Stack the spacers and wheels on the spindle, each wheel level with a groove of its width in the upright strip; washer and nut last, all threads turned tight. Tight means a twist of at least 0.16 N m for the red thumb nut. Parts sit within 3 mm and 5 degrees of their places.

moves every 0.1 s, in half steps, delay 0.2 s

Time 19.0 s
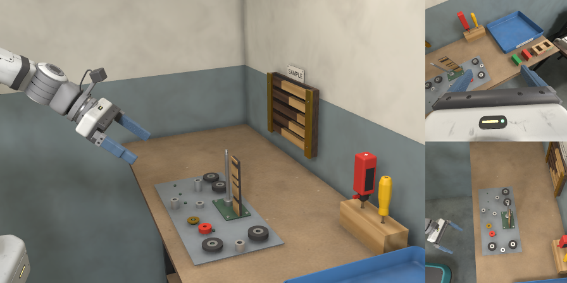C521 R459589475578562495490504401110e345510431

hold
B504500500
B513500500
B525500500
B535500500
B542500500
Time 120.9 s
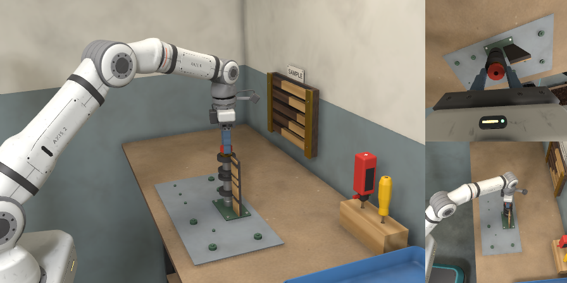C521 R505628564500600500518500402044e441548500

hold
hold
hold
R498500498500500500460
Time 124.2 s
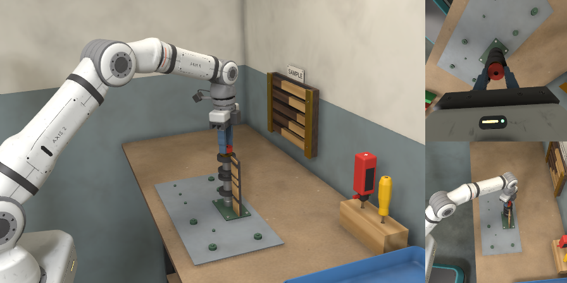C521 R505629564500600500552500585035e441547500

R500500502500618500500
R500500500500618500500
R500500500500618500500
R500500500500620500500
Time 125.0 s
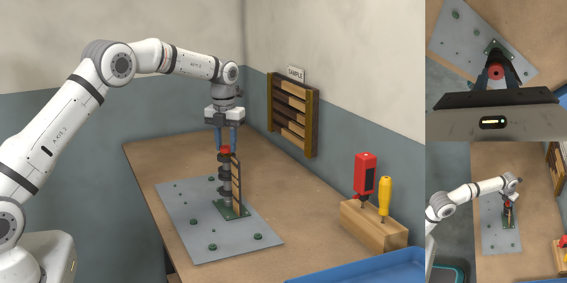C521 R505629564500600500587500451035e441547500

hold
R500498500500500500510
R500498500500500500509
hold
R500500500
hold
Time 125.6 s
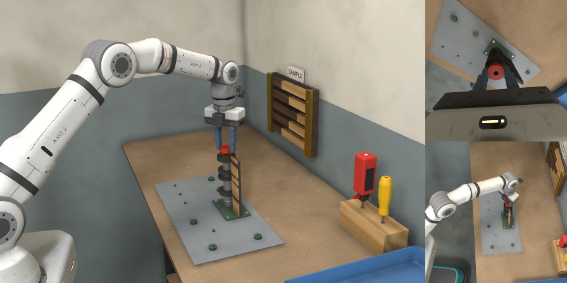C521 R505629564500600500586500449039e441547500

hold
R500498500500476500500
R500498500500432500500
R500500500500398500500
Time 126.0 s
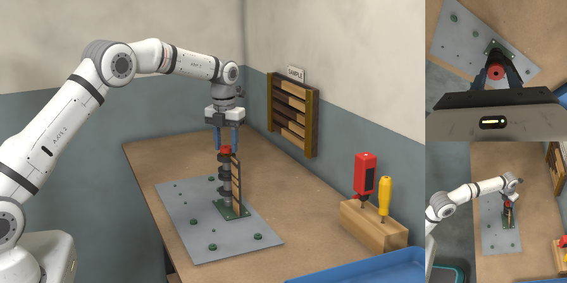C521 R505629564500600499586500449044e441548500

R500500500500384500500
R500500500500382500500
R498498500500382500500
R498500500500382502500
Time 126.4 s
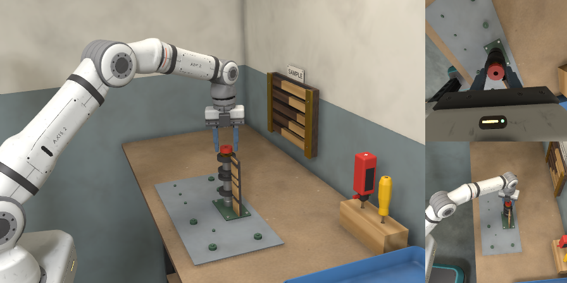C521 R505629564500600500600500506044e441548500

R500500500500382502500
R500500500500382500500
R500498500500382500500
R498498500500382500500
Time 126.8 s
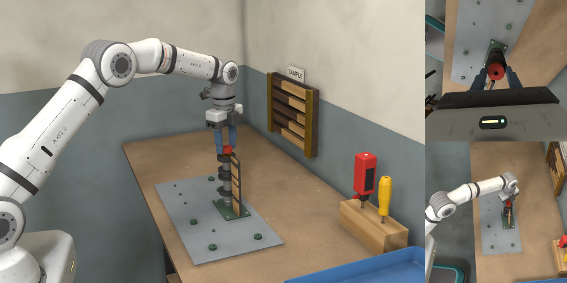C521 R505629565500600500563500577044e441548500

R500500500500382500500
R500500500500382500500
R500500498500382500500
R500500498500382500500
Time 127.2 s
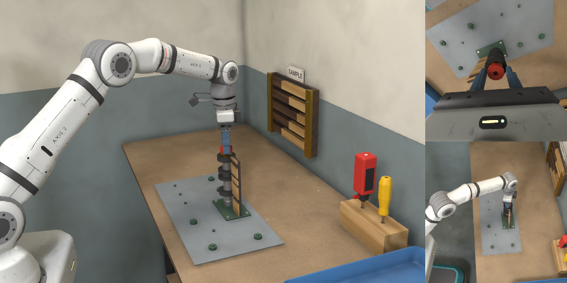C521 R505629565500600500486500599044e441547500

R500500500500382500500
R498498500500382500500
R498500500500382500500
R500500500500384500500
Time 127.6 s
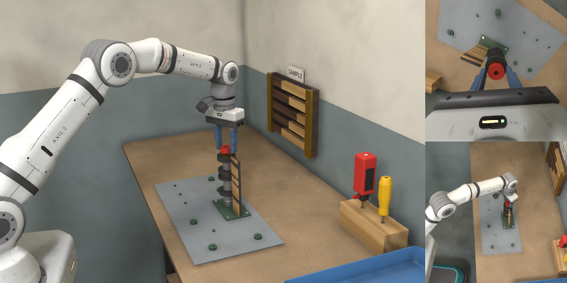C521 R505629564500600500418500557044e441547500

R500500500500384500500
R500500500500382500500
R500498500500382500500
R500498500500382500500
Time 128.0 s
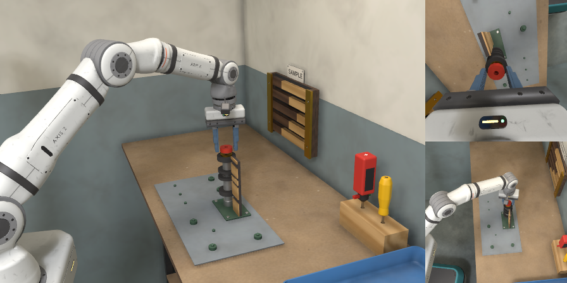C521 R505629565500600500402500480044e441547500

R500500500500382500500
R500500500500382500500
R500500500500382500500
R500498500502382500500
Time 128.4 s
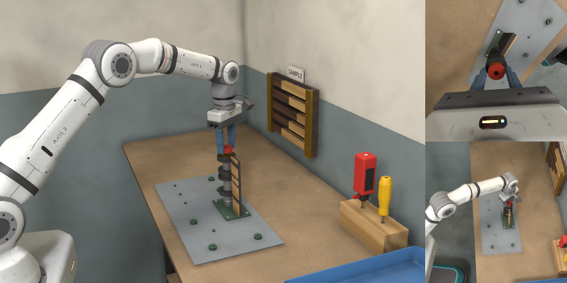C521 R505629564499600500448500414044e441548500

R498500500502382500500
R500498498500406498500
R500500500500450498500
hold
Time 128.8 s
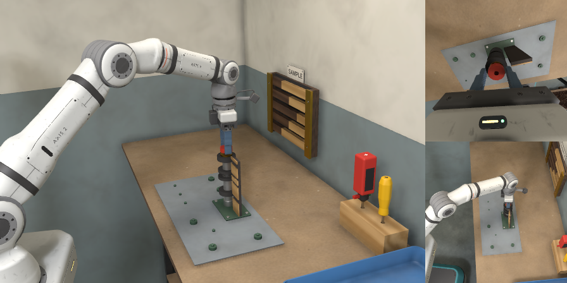C521 R505629564499600500528500404044e441548500

hold
hold
R498500498500500500460
R498498498500500500460
R500498500500500500460
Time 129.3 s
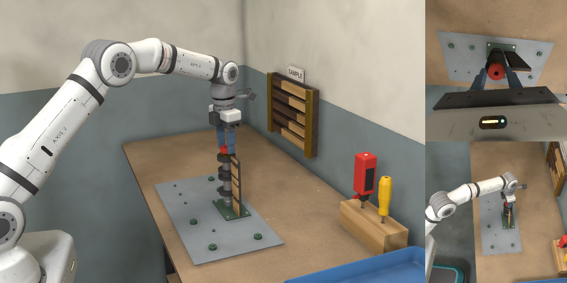C521 R505629565500600500548500412044e441547500

R500498500500500500490
R500498500500526500490
R500498500500568500490
R500498500500602500500
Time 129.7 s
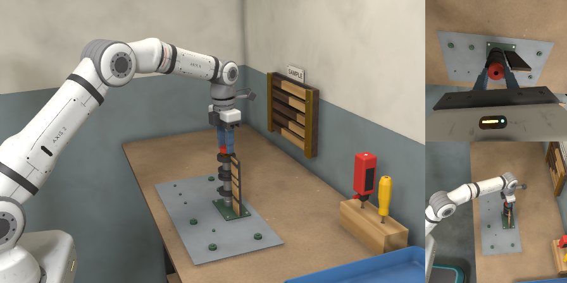C521 R504629564500600500548500412035e441547500

R500498500500616500500
R500498500500618500500
R500498500500618500500
R500498500500618500500
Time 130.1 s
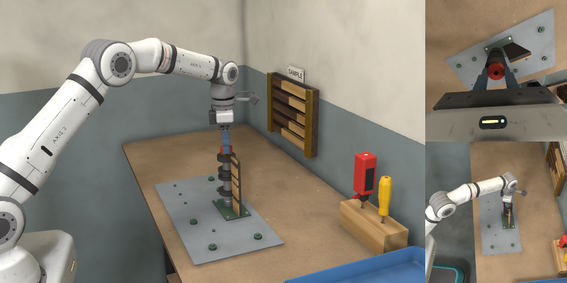C521 R504629564500600500500500400035e441547500

R500498500500618500500
R500498500500618500500
R500498500500618500500
R500498500500618500500
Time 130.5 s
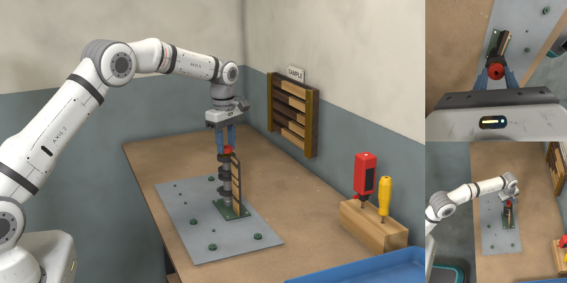C521 R504629564500600500420500440035e441547500

R500498500500618500500
R498498500500618500500
R498498500500618500500
R498498500500618500500
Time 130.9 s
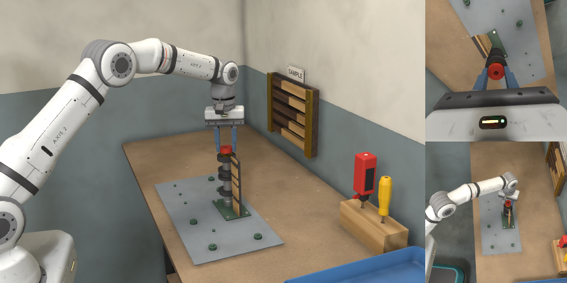C521 R505629565500600500401500517035e441547500

R498498500500618500500
R498498500500618500500
R498498500500618500500
R498498500500618500500
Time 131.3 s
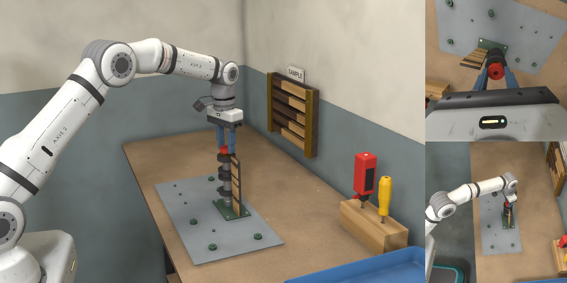C521 R505629564500600500445500584035e441547500

R498498500500618500500
R498498500500618500500
R498498500500618500500
R498498500500618500500
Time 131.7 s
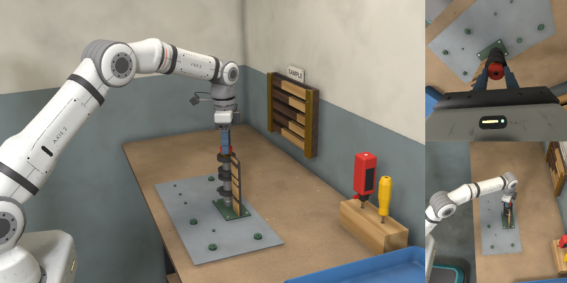C521 R505629564500600500524500597035e441547500

R498498502500618500500
R498498502500618500500
R498498502500618500500
R498498502500618500500
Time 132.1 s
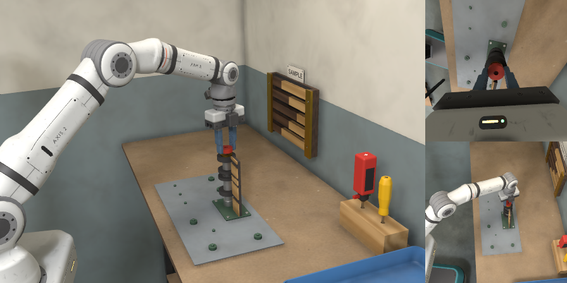C521 R505629564500600500588500548035e441547500

R500498502500618500500
R500498502500594500500
R500498502500550500500
hold
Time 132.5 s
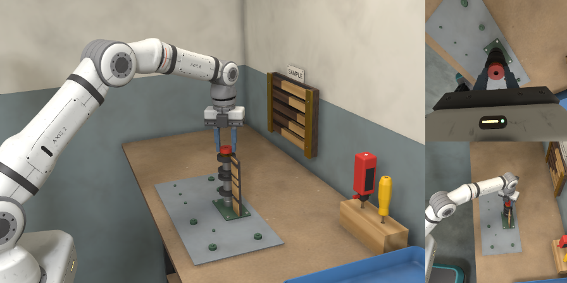C521 R505629564500600500595500469035e441547500

hold
hold
R500498502500500500510
R500498502500500500509
hold
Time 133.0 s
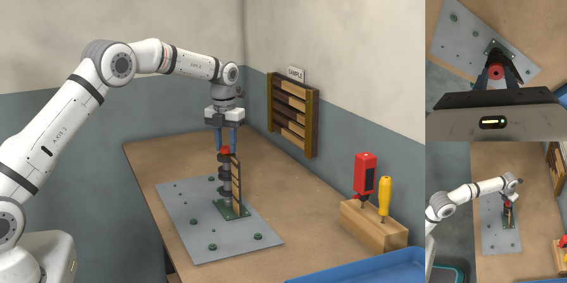C521 R505629564500600500586500449035e441547500

hold
R500500498500476500500
R500500498500434500500
R500500500500402500500
